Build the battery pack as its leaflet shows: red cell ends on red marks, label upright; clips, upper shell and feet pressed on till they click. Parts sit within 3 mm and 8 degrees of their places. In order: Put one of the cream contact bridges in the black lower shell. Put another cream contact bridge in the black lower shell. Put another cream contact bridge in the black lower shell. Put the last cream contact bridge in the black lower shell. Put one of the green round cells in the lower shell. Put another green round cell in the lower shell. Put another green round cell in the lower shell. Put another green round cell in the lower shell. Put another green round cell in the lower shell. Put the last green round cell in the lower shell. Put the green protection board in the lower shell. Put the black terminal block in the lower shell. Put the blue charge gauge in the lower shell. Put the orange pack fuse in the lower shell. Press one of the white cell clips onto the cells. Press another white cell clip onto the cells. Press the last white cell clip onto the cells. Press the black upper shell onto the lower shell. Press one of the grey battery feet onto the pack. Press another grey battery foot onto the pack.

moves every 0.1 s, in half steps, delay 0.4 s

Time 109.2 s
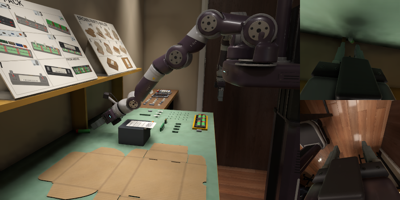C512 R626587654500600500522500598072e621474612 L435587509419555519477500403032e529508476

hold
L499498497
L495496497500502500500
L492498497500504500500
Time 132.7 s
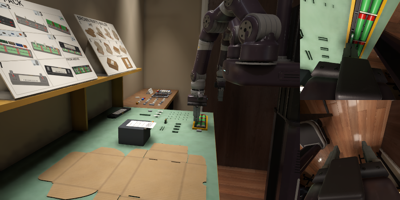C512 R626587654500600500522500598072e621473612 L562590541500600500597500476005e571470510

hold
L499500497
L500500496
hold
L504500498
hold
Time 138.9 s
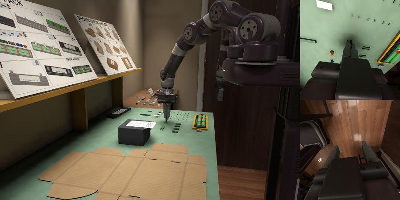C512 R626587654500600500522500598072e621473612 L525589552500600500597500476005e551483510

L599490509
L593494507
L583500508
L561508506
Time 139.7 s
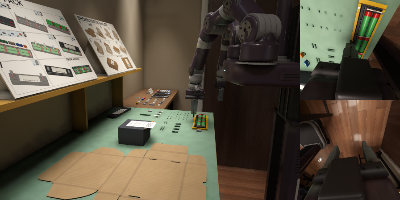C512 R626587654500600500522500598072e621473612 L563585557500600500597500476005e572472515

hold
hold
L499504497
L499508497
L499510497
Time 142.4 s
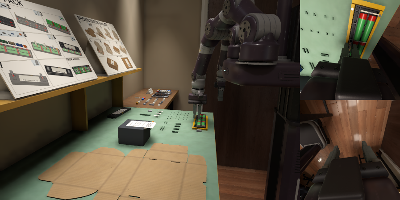C512 R626587654500600500522500598072e621473612 L566591557500600500597500476013e574477517

L404494453
L403496452
L402496453
L403496454
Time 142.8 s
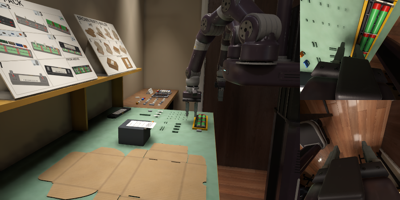C512 R626587654500600500522500598072e621473612 L555587552500600500597500476033e569473514

L404498453
L403496452
L402496453
L405498456
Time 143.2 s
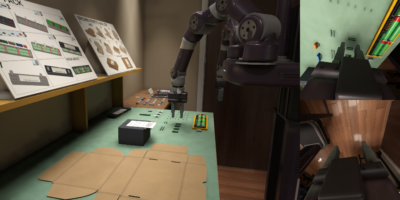C512 R626587654500600500522500598072e621473612 L534586542501600500597499476033e556472508

L413502458
L430506465
L454514475
L475514487
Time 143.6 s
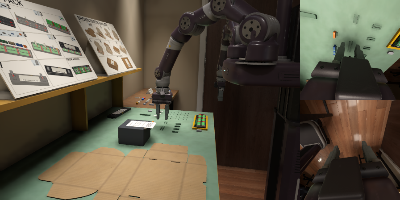C512 R626587654500600500522500598072e621473612 L514586533501600500597499476033e544474501

Re500500500 Le500516496
hold
hold
hold
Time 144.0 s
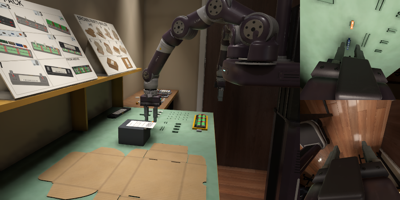C512 R626587654500600500522500598072e621474612 L501588527501600500597499476033e536478496

hold
L500508496500500500494
L500516496
L500518496
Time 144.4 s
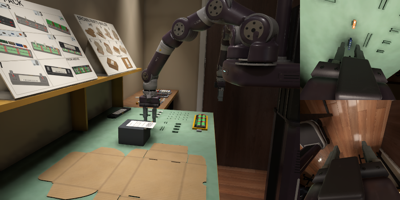C512 R626587654500600500522500598072e621473612 L501589527500600500597500476033e536480495

L500514496
L500506496
hold
hold
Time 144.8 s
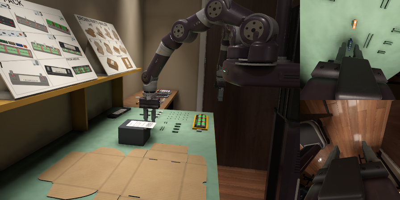C512 R626587654500600500522500598072e621473612 L500591526500600500597500476027e536482495

hold
L501500498502500501473
hold
L501498498500500500500
hold
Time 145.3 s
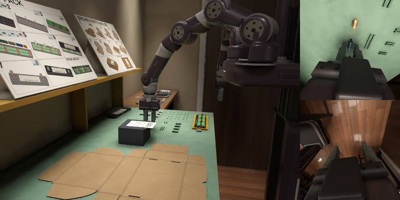C512 R626587654500600500522500598072e621473612 L500593526500600500597500476027e536483495

hold
hold
hold
hold
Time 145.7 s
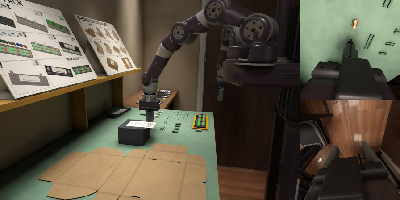C512 R626587654500600500522500598072e621473612 L500593526500600500597500476005e536483495

L506488499
L511472502
L532464516
L561470535
L582482546
L590490553
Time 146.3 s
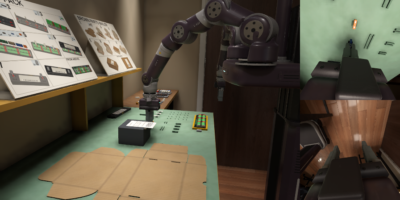C512 R626587654500600500522500598072e621473612 L501591526499600500597501476005e536483495

L591494554
L591494551
L591492551
L592494552
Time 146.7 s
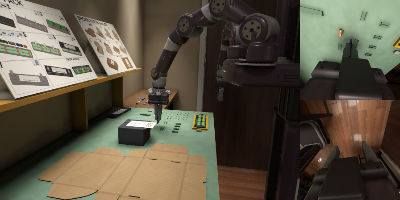C512 R626587654500600500522500598072e621473612 L514586534499600500597501476005e542476500

L591494554
L591494554
L591494554
L591494554
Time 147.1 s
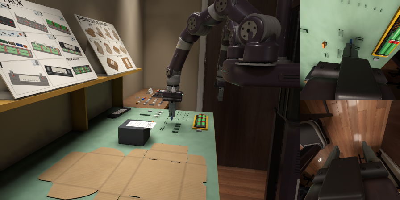C512 R626587654500600500522500598072e621473612 L532585545499600500597500476005e553473507

L588496552
L580500549
L563506538
L543512525
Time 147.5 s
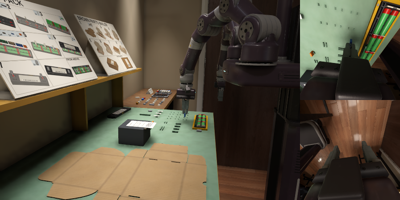C512 R626587654500600500522500598072e621473612 L551584557499600500597500476005e565473514

L523512512
L509508504
hold
hold
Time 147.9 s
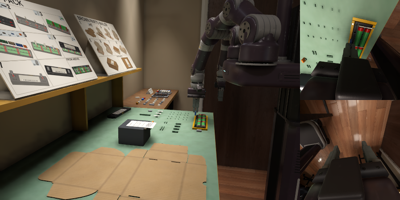C512 R626587654500600500522500598072e621473612 L566585566500600500597500476005e575476519

hold
L499500497
L501504498
L502508497
L502510497
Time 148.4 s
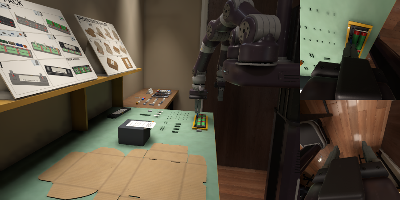C512 R626587654500600500522500598072e621473612 L568587567500600500597500476005e577479520

L501508498
L498506499
L498506499
L498506499
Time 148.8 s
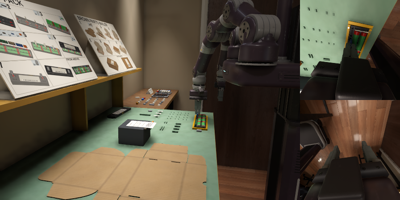C512 R626587654500600500522500598072e621473612 L569588567500600500597500476005e577480520

L499504497
L499506497
L499508497
L499498497
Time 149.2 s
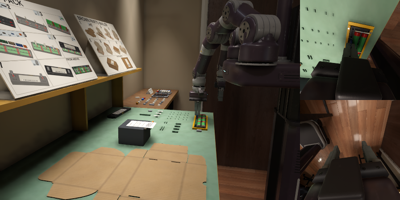C512 R626587654500600500522500598072e621473612 L569590567500600500597500476005e577481520

hold
hold
hold
hold
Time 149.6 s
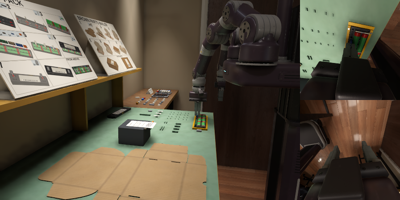C512 R626587653500600500522500598072e621473612 L568590567500600500597500475005e577482520

hold
hold
L499500497
hold
hold
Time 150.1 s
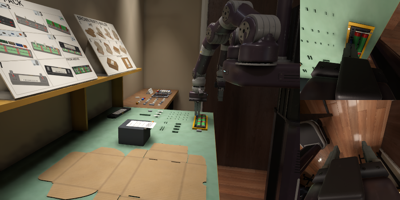C512 R626587654500600500522500598072e621473612 L568590567500600500597500476005e577482520

hold
L500500496
L502500497
hold
L503498499
hold
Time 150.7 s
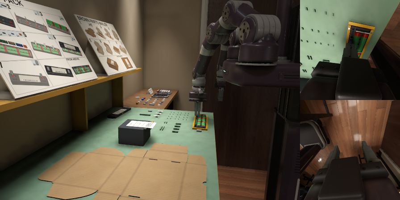C512 R626587654500600500522500598072e621473612 L568590567500600500597500476005e577482520

L502498501
L500498500
hold
L498500499
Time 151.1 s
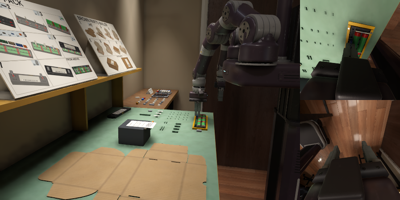C512 R626587654500600500522500598072e621473612 L568590567500600500597500476005e577482520

L499500497
L499502497
L501504498
hold
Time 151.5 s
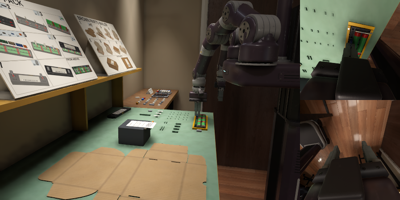C512 R626587654500600500522500598072e621473612 L568590567500600500597500475005e577482520

hold
L499498497
hold
hold
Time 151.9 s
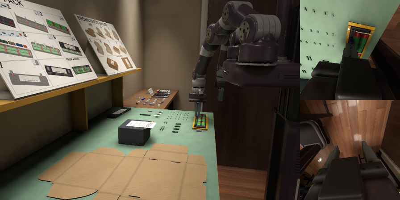C512 R626587654500600500522500598072e621473612 L568591567500600500597500476005e577483520

hold
L501498498500500500510
L501498498500500500508
hold
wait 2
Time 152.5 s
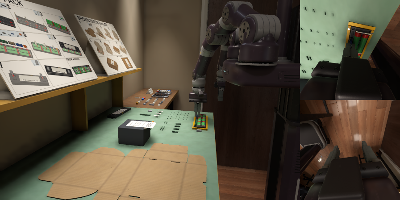C512 R626587654500600500522500598072e621473612 L568591567500600500597500476005e577483520

hold
R490498489500504500461 L497490491
R474498474500510500500 L492474478
R455496455500516500500 L483470453
R437496438500524500500 L469478423
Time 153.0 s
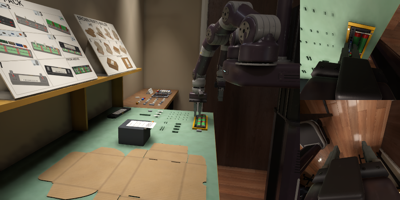C512 R626587654500600500522500598072e621473612 L568591567500600500597500476013e577483520

R423498427500528500500 L458488402
R418498424499530502500 L456494395
R419498422499530502500 L457496394
R421500423499530502500 L458498395
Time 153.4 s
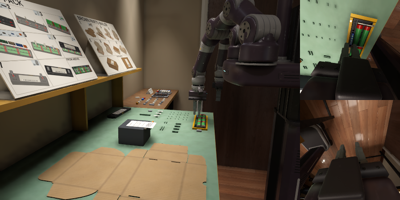C512 R619587647500600500530500595033e618471611 L566587561500600500597500476013e576477518

R419500422499528502500 L458498395
R419498422499530502500 L457498394
R419498422499530502500 L457498394
R418498421499530502500 L458498392
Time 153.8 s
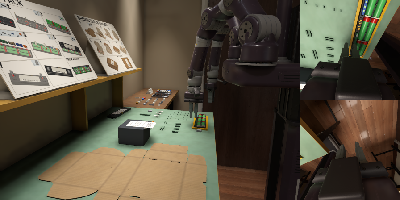C512 R603587632501600500550499587033e607465606 L557586540500600501597500476013e569468510

R418498421499530502500 L459498397
R418498421499530502500 L462498404
R418498424501530503500 L468498420
R419500419499530502500 L477498440
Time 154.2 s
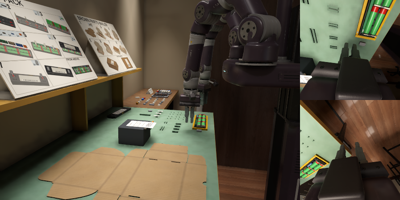C512 R587587616501600500567499574033e594462600 L548586518500600501597500476013e560463501

R418498421499530502500e434498441 L485498464
R418498421499530502500e441502433 L494498484e493500493
R419498419499530502500e445502431
R419498419499530502500
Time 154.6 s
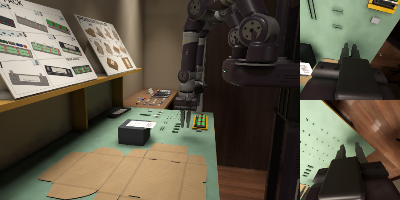C512 R570587600500600501582499558033e579461590 L540586500500600500597500476013e551460490

R418498421499530502500
R419498419499528502500
R417498418498528503500
R416496420498530503500
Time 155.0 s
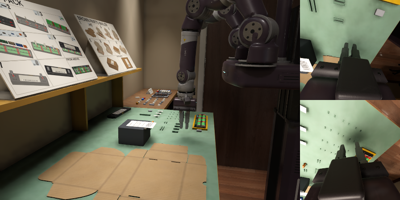C512 R553587584501600501592499539033e566461577 L539586497500600500597500476013e549460488

R419498419497530501500
R420498420497530501500
R419498419499530502500
R418496421498530503500
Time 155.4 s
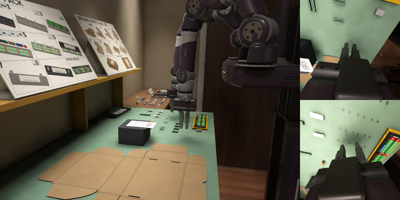C512 R537587569501600501598499518033e556462563 L539586497500600500597500475013e549460488

R423498424498528503500
R427502429499528502500
R441508443499522502500
R458514461499514502500
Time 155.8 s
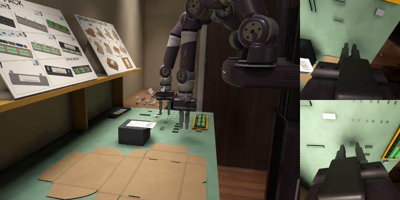C512 R520587553501600501600499497033e549465550 L539586497500600500597500476013e549460488

R478514479497508501500
hold
hold
hold
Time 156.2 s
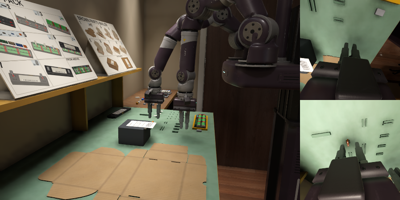C512 R507588540501600501598500479033e544471540 L539586497500600500597500476013e549460488

hold
hold
R505504508
R506512516502500501494
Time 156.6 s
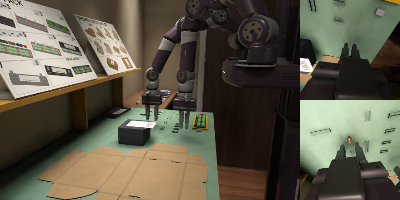C512 R505589538501600500597499477033e543474539 L539586497500600500597500476013e549460488

R506516513
R504518505
R502512501499500502500
hold
hold
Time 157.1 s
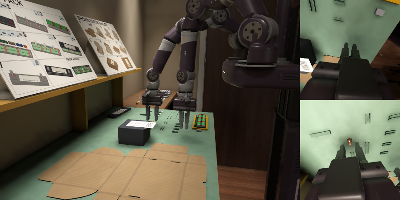C512 R505591540500600500597500477028e543475540 L539586497500600500597500476013e549460488

hold
R501498498500500500473
hold
hold
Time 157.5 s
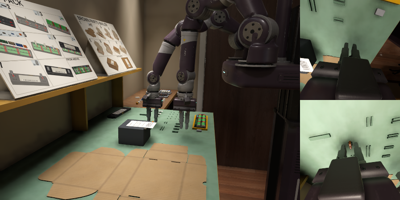C512 R505593541500600500597500477027e542477540 L539586497500600500597500476013e549460488

R503498499
hold
hold
hold
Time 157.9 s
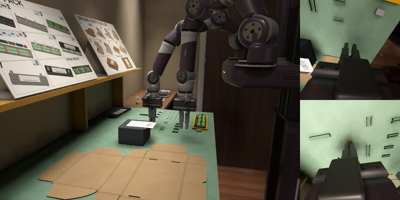C512 R505593540500600500597500477005e542477540 L539586497500600500597500476013e549460488

hold
R503496499
R509480504
R522464510
R553464525 Le503500495
R581476540
R597488548e535464534
R601494551e540474533
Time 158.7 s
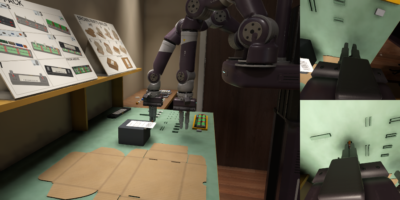C512 R506591541499600500597501477005e543475541 L539586497500600500597500476013e549460488

R601494551e537476538 Le500500500
R601496551
R601496551
R602496552
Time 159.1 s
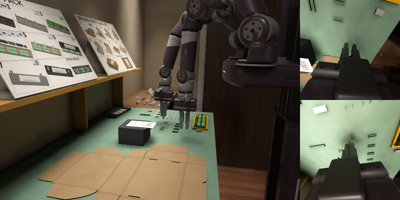C512 R523586549499600500597501477005e548465546 L539586497500600500597500476013e550460487

R602494552e553486546
R603494550501502498500e565492544
R598498547
R587502542501500498500
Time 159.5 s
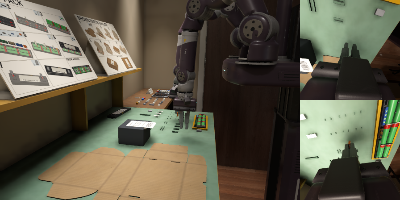C512 R543586560499600500597501477005e556460555 L539586497500600500597500476013e549460487

R560510532
R536512521
R518508509
Re535510479
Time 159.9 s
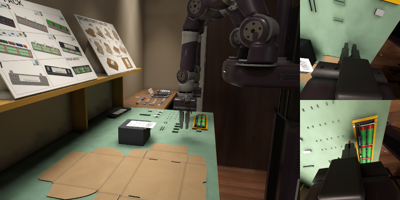C512 R563585569499600500597501476005e568458565 L539585497500600500597500476013e550460487

Re533506474
Re530506476
hold
hold
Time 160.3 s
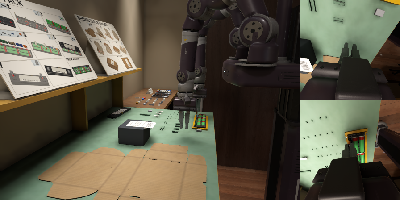C512 R570587573500600500597500476005e574460570 L539586497500600500597500476013e550460487

R503500499
R506500502
R508502503
R508504503e501504510
R506506499e495506511
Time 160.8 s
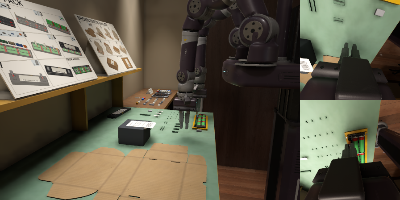C512 R570587573500600500597500476005e574460569 L539586497500600500597500476013e550460487

R503506499e494508510
R501508498e493510507
R501508498
R501506498
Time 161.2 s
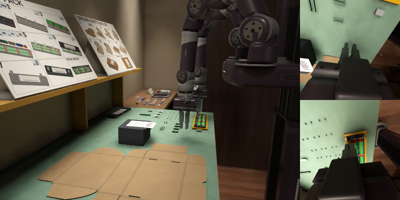C512 R571588574500600500597500476005e575461571 L539586497500600500597500476013e550460487

R501504498
R499504497
R500506500
R501498498
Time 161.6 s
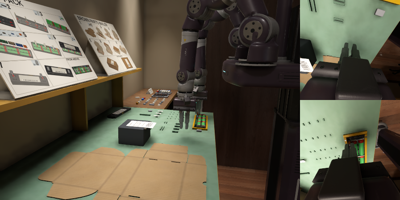C512 R571590574500600500597500476005e573463572 L539586497500600500597500476013e550460487

hold
hold
hold
hold
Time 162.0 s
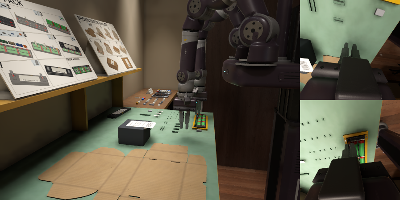C512 R571591574500600500597500476005e573464572 L539586497500600500597500476013e550460487

hold
R500498500
R498500499
hold
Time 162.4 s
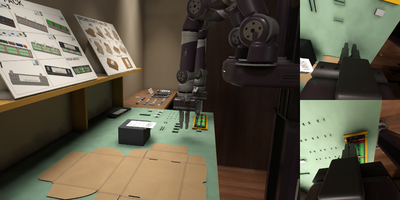C512 R571590574500600500597500476005e573463572 L539586497500600500597500476013e550460487

hold
R501498498
R502498497
R504498498
hold
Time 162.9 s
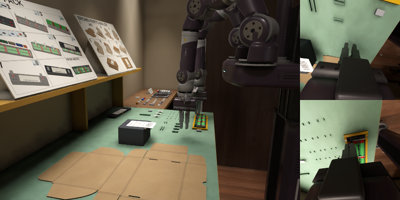C512 R571591574500600500597500476005e573463572 L539586497500600500597500476013e550460487

R504500500
hold
R502500501
hold
hold
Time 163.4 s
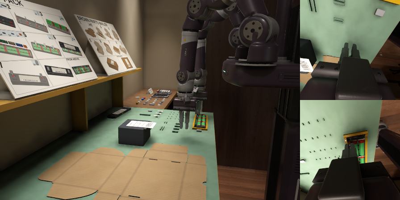C512 R571591574500600500597500476005e573463572 L539586497500600500597500476013e550460487

R500500500
R500502500
R501504498
R501506498
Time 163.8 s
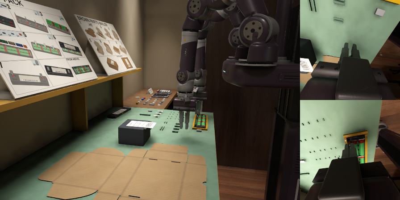C512 R571591574500600500597500476005e573463572 L539586497500600500597500476013e550460487

hold
hold
R503498499
hold
